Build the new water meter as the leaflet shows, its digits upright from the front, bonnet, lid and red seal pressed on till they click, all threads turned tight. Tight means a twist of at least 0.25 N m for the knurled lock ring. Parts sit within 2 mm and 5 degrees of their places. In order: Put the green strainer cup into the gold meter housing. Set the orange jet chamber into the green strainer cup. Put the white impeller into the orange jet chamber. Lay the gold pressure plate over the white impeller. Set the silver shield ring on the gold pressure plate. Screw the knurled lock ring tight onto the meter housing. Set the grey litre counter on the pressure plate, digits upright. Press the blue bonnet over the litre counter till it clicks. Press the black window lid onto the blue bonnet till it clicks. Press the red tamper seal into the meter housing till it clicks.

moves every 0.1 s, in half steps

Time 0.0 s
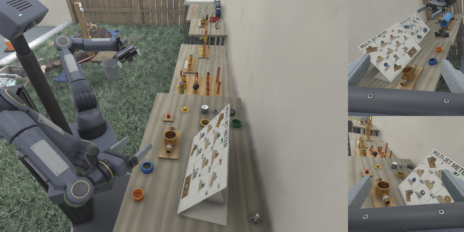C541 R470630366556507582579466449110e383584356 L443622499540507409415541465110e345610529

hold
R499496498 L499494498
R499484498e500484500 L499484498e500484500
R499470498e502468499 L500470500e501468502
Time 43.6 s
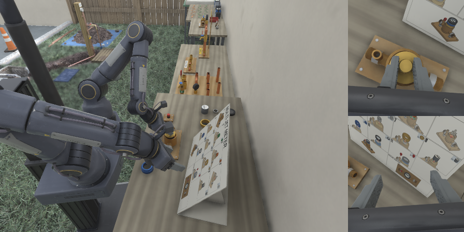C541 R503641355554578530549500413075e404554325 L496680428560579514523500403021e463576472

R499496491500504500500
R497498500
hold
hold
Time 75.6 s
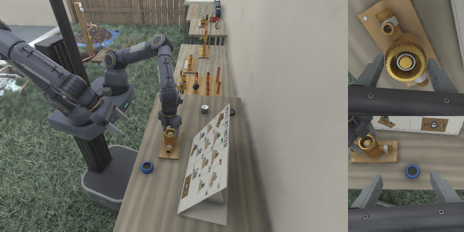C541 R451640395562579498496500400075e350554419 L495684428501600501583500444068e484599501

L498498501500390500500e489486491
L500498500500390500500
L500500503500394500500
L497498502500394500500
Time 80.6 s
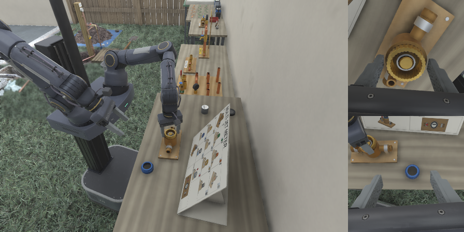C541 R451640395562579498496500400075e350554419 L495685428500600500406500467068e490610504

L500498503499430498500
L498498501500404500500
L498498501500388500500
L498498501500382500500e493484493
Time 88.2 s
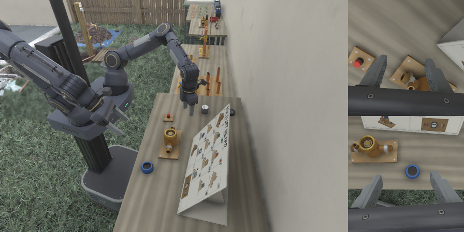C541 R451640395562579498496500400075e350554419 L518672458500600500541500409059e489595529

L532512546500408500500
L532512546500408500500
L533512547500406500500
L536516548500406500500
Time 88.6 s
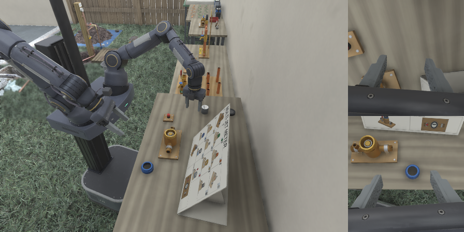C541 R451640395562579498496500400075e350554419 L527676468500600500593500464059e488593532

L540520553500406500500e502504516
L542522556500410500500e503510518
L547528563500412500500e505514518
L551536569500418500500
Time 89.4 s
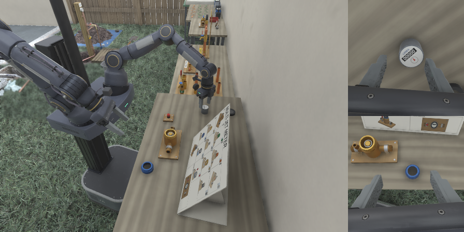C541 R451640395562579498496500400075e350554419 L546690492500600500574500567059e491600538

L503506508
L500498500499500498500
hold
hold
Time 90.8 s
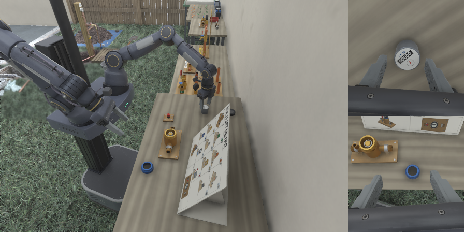C541 R451640395562579498496500400075e350554419 L547692493500600500573500569059e491600539

L500518503
L498520501
L498518501
L498512501499500498478
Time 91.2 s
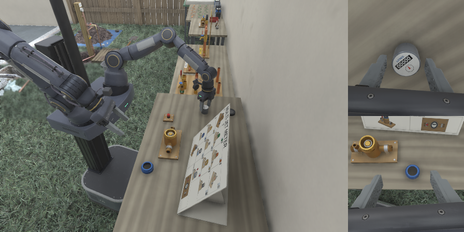C541 R451640395562579498496500400075e350554419 L547696494499600500573500569059e492603538

L498506501
L498502501
hold
L497500500
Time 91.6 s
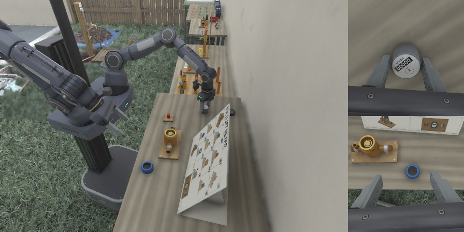C541 R451640395562579498496500400075e350554419 L547697494500600500573500569044e492603538

hold
hold
L498500501500500500494
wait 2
R505524489500496500500 L493466493500512500500
R511548480500492500500 L483434483500528500500
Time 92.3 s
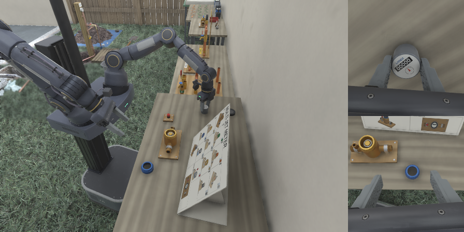C541 R451642394562579498498500400075e352554418 L546695493500600500575500566043e492602538

R513556481500488500500 L467424460500548500500
R512554486500486500500 L454430442500564500500e486468490
R511550492499484498500 L447442435500578500500e492480489
R513552494499482498500 L448456436501590502500
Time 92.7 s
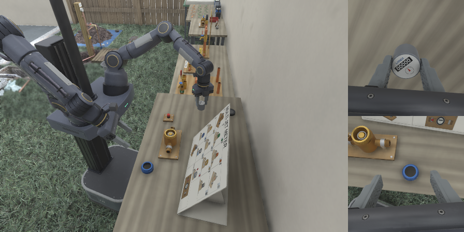C541 R454654391562579505508500400075e367553411 L538680482500600500597500526043e488594537

R517560493499482498500 L451468441500594500500
R521570495499480498500 L455476446500594500500
R525580497499484498500 L457480450500594500500
R528590498499488498500 L459482448498596501500
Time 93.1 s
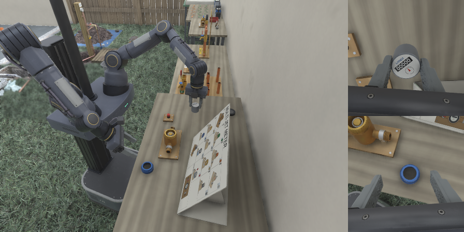C541 R459669389561578513521500402075e385558401 L528674470500600501590500457043e488593533

R527594500500494500500 L461486452498598501500e507514483
R528590502e573562436 L462488456500594500500e509516481
R525582504e568562447 L459488453500596500500e508516477
R521566505 L459488453500594500500
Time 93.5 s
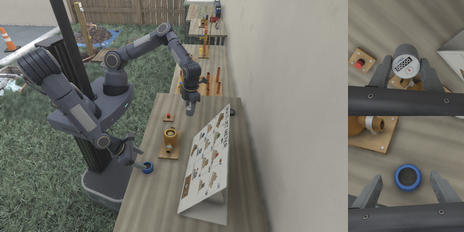C541 R465687390560578515523501403075e401571387 L521672460500600500547500412043e489595529

R512538504 L457490450500596500500
L455490446498596501500
L447492439498592501500
L444494432500590500500e502524447
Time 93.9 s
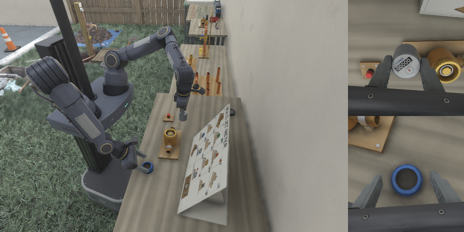C541 R467694390560578515523500403075e405575384 L510670447500600500469500405043e489598521

R498498501 L440500425500582500500
L437506425498570501500
L446514438498552501500
L460520454499536498500
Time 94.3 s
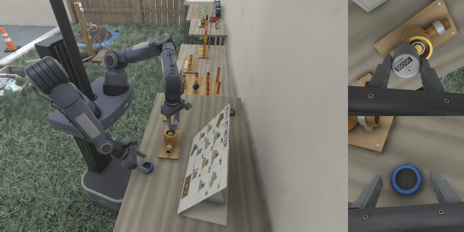C541 R467694390560578514523500403075e405575384 L497672431499600501425500433043e488602508

L478514476499518498500
hold
L500498503
hold
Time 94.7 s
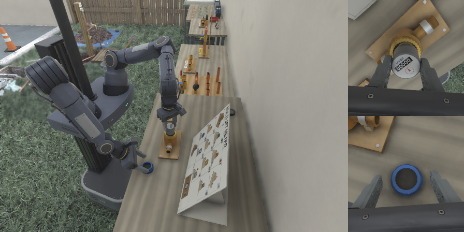C541 R467694390560578515523500403075e405574384 L495674428500600500420500440043e488604505

L500498503500500500500
hold
hold
R501498504
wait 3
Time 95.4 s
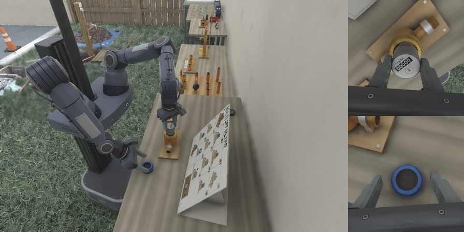C541 R467694390560578515523500403075e405574384 L495674428500600500420500440043e488604505

L500502503
L500506503
L500510503
R498500501 L500512503
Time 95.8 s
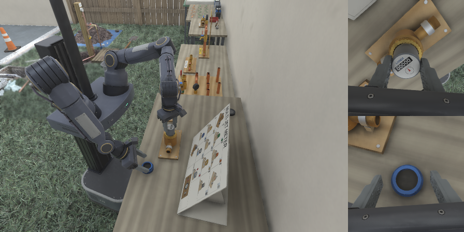C541 R467694390560578515523500403075e405574384 L495675428500600500420500440043e488604505

R498508501 L498516504
R500516503 L498520504500502500500
R505522504 L498518501
R508522504 L498514501
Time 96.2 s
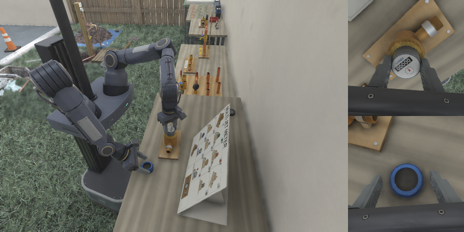C541 R468698390560578515523500403075e408577383 L495680428500600501420500440043e489606504

R506522505 L498510501
R505516504499500498472 L498506504500500500510
R502508503 L498504504
R500502503
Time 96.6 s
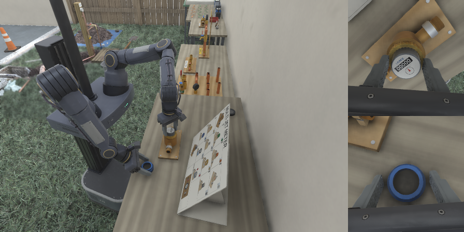C541 R469701390561578514523500403065e411580382 L495681428500600501420500440053e489607504

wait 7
L500500503
hold
hold
L498498504
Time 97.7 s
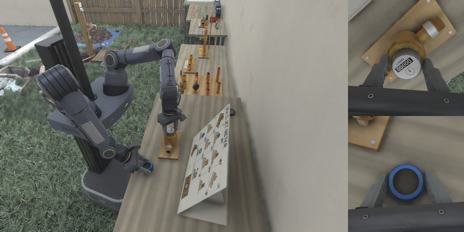C541 R469701390561578514523500403058e412580382 L495682428500600501420500440053e489607504

hold
R500494503 L500492503
R502466506500498500500 L503468505499498498500e500494507
R508434514500496500500 L514444512497496500521
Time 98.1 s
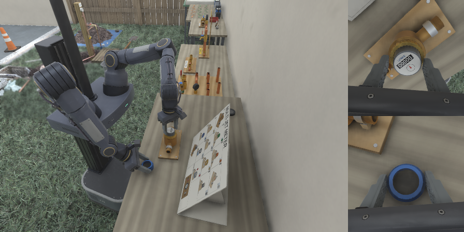C541 R470699391561578515524500403058e410578383 L495679428500600500420500440053e489606505

R516416530500492500500 L541450534495494496500
R530416545500486500500 L571476555494490495500
R543422560498480501500 L585496565490486493500
R548432571500478500500 L588506565489484491500
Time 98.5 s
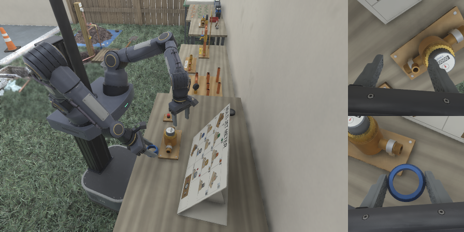C541 R477680401558578521535499406058e403567393 L511673440505600494426500433074e491602517

R551444579500476500500 L584512563488482486500e511504568
R557452587500474500500 L588516563486476483500e509506572
R561464594500476500500 L588518563482472481500e505504570
R559478591500482500500 L588518563481470477500e501502563
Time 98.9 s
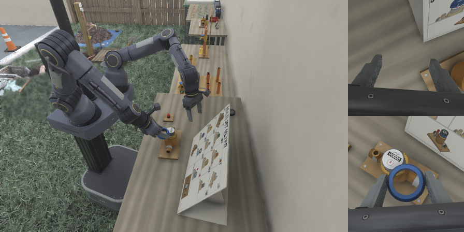C541 R490671420554578531551499414058e410562405 L530677453519597485439500421074e492603532

R548498571502488499500 L587520561483468473500
R534512552502494499500 L588520563485466472500
R517512525 L586520559486468473500
L584522560486470473500e500508527
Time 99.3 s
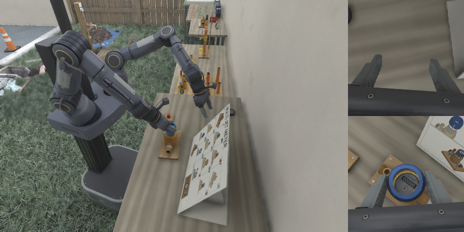C541 R497673429552578534555500416058e417565409 L550682466543589482461500408074e492602542

L585524562489470474500e503518522
L583526562493472476500e506524513
L585528562494476477500e509530506
L585530562496480481500e511538505
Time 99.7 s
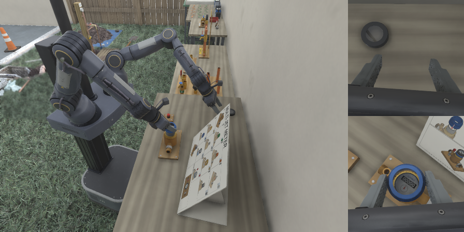C541 R496673429552578534555500416058e417565409 L569688480560579487479500402074e493607546

L580532558498484484500e511544502
L575534555498488487500
L564536545499492491500
L544528528500494493500
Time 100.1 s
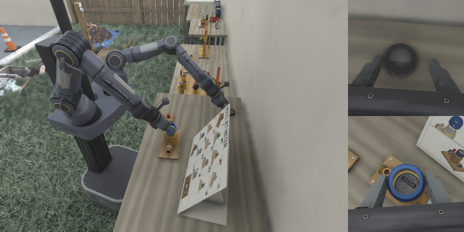C541 R496673429552578534555500416058e417565409 L583695490566574491487500401074e495616546

L520516515
L505504504
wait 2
L497498500
hold
R497500500 L496498498
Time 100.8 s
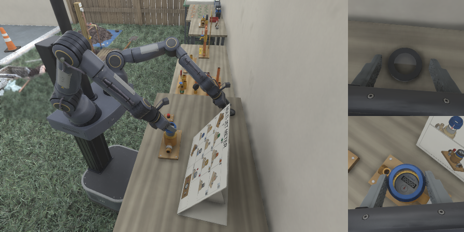C541 R496673429552578534555500416058e417565409 L586697491568573492488500401074e496619545

R498500497
hold
R497498500
hold
hold
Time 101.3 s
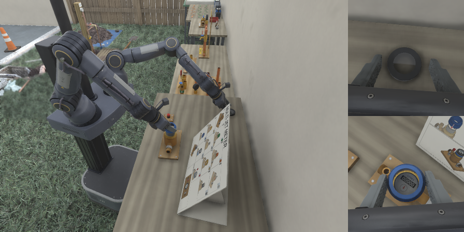C541 R496673429552578534555500416058e417565409 L586697491568573492488500401074e496619545

R497502500
R497506502
R497510502
R496510501
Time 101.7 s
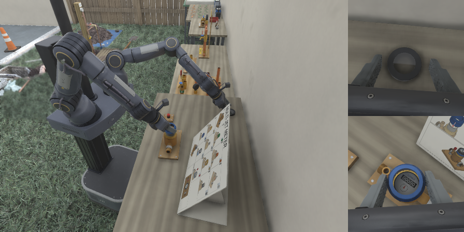C541 R496675429552578534554500416058e418566408 L586697491568573492488500401074e496619545

R496514501
R497516500
R499516498
R498512501
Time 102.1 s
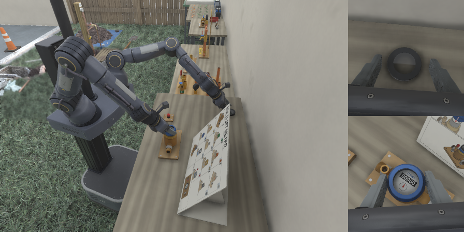C541 R496678429552578534555500416058e419568406 L586697491568573492488500401074e496619545

R497508500
R497506500
R497508500
R497510500
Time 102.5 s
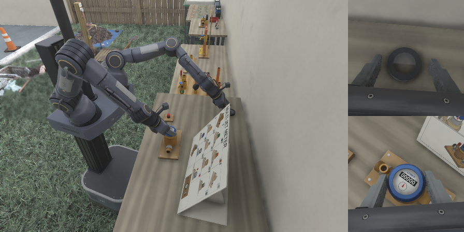C541 R496679429553578534555500416058e420570404 L586697491568573492488500401074e496619545

R497512500 L499498498
R497516500
R497520500
R497526500
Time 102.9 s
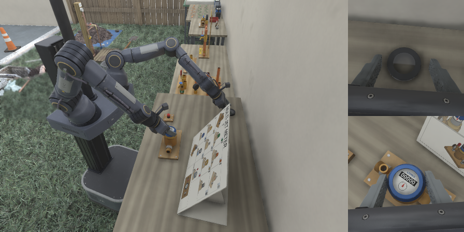C541 R496680429553577534555500416058e420570402 L586697491568573492488500401074e496619544

R497528500
R497532500
hold
hold
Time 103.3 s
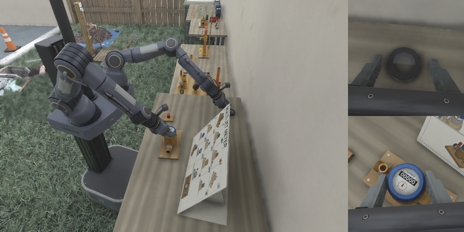C541 R496681429554577535555500416058e420572400 L586697491568573492488500401074e496619544

hold
R497518500
R497512500
R497504500
R498498501
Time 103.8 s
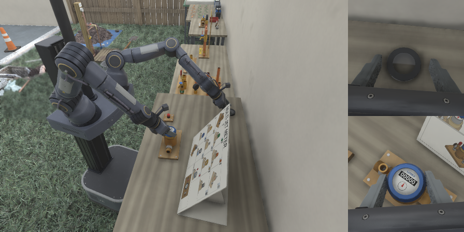C541 R496681429553577534555500416058e420571402 L586697491568573492488500401074e496619544

R498496501
hold
hold
R498494501
hold
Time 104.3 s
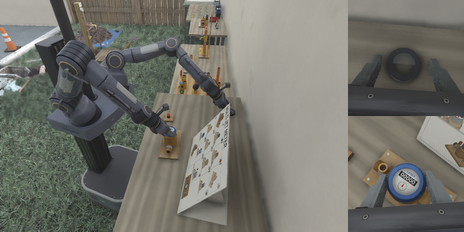C541 R496681429552578534554500416058e421570403 L586697491568573492488500401074e496619544

hold
L500506503
L505512504
L507516503
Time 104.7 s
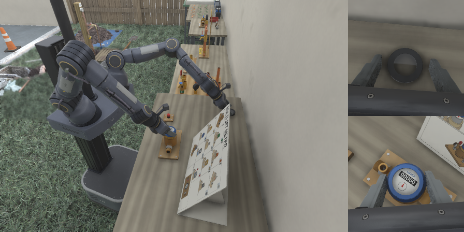C541 R496681429552578534554500416058e421570403 L587699491568573492488500401074e496620544

R498494501500498500510 L504514502500498500472
R497496500 L501510502
L500504500
hold
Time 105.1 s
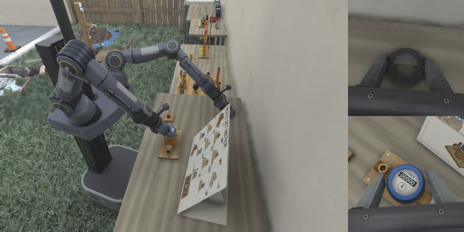C541 R496680429552578534555500416068e421570404 L588701491568573493489500401058e496622543

R496500501
hold
hold
hold
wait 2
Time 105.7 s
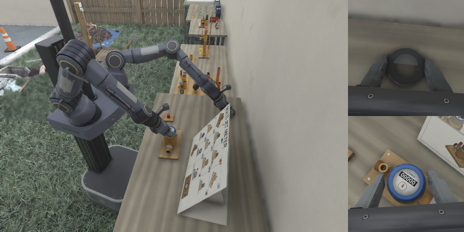C541 R496680429552578534555500417068e421570404 L588701491568573493489500401058e496622543

R490472493500502500500 L479478488499504498500e498490511
R481444479500504500540 L460458474499506498500e492464516
R476440448500512500540 L440448459500508500500e490452507
R476456417500522500540 L424452448500512500500e490450502
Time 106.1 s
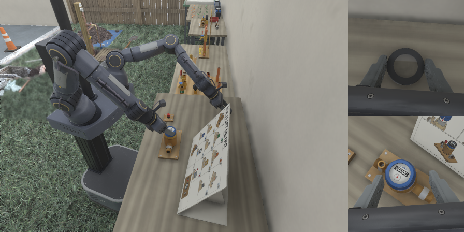C541 R493672424553578532552500414070e414564407 L581694487568572490485500401058e495615545

R477468399500534500540 L416458440500516500500e488454504
R476470397500542500500 L416460440501518502500e487456502
R473472396498548501500 L416462440501522502500e487460502
R472474398498548501500 L414462441500526500500e487462502
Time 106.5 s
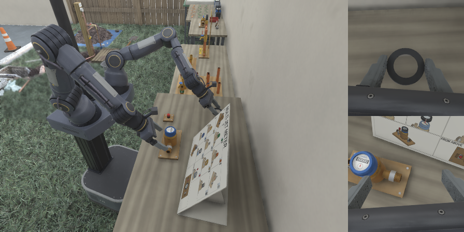C541 R488665399560579512520500402110e404559408 L561685472565573479470500405058e492605546

R473476399500540500500 L413464439500530500500e487466502
R474478404500532500500 L413466436500534500500
R476480417498522501500 L413468439498534501500
R479484436498512501500 L412468437498536501500
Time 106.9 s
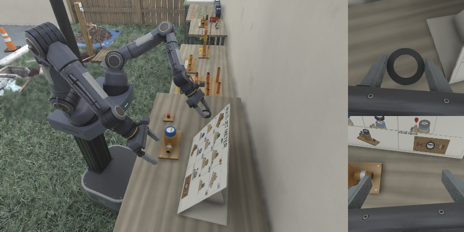C541 R483661381561579500500500400110e400557408 L544678460560572465450500413058e489598546

R486490463500506500500 L410470439500536500500e491478491
L410470439500534500500e492482489
L412474442500530500500e495484482
L410474439500528500500e495484476
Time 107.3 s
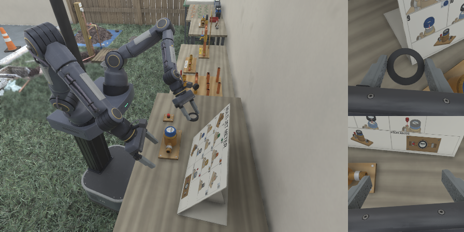C541 R481659376561579498497500400110e399557408 L523672445548573451428500431058e487593544

L407476438498524501500e497488468
L409482440498520501500e498492462
L409488440500516500500e502498454
L416496444500514500500e506504449
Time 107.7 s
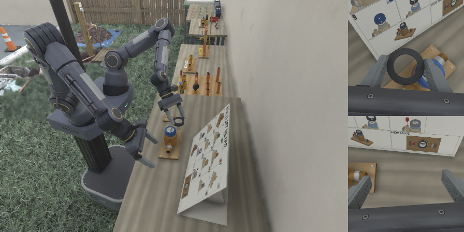C541 R481660376561579498497500400110e399557408 L506669434541572445420500440058e486591536

L432512455500510500500e509514454
L455524471500506500500e512522465
L476518487500504500500
L490506497
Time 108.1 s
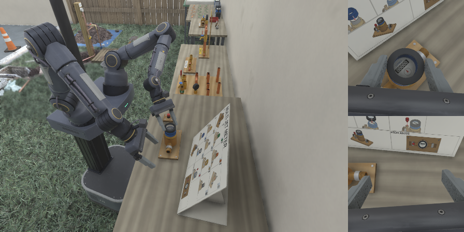C541 R481660376561579498497500400110e399557408 L495672426538573443416500445058e488594528

hold
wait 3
L500498503
R498498504 L501498504
hold
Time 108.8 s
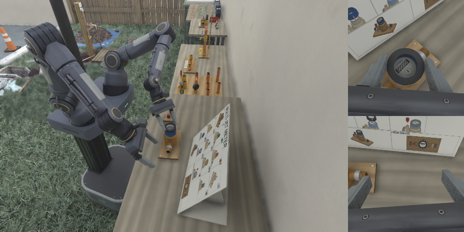C541 R481660376561579498497500400110e399557408 L495672427538573443416500445058e488594528

hold
hold
L498502501
L500508500
L500512500
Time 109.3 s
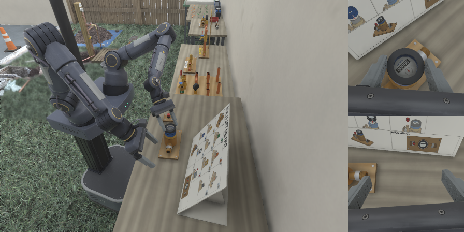C541 R481659376561579498497500400110e399557408 L496674427538573443416500445058e488594528

L498512501
L498510501
L500508503
L500506503
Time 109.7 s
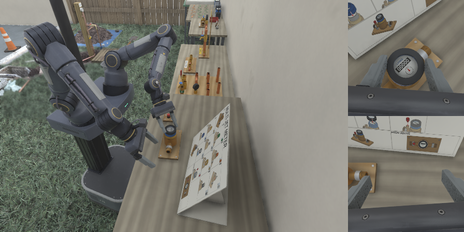C541 R481659377561579498497500400110e399557408 L496676427538572442416500445058e489596528

L500508503
L498514501
L500518503
L500522503
